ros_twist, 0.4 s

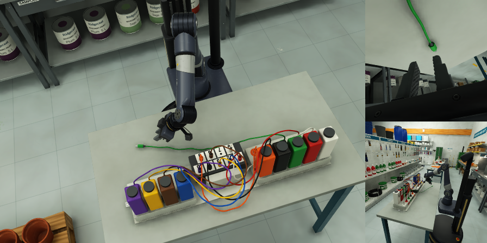R 373 -247 97, -25 -56 -79, 88 -47 5, 24. Base. Camera 1222 -237 1443, -55 7 -83, 27 96 -10

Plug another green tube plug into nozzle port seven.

twist: {linear: {x: -0.015, y: -0.061, z: -0.067}, angular: {x: -0.16, y: 0.26, z: 0.14}}
gripper: {position: 0.024}
cmd_vel: {linear: {x: 0.000, y: 0.000}, angular: {z: 0.000}}
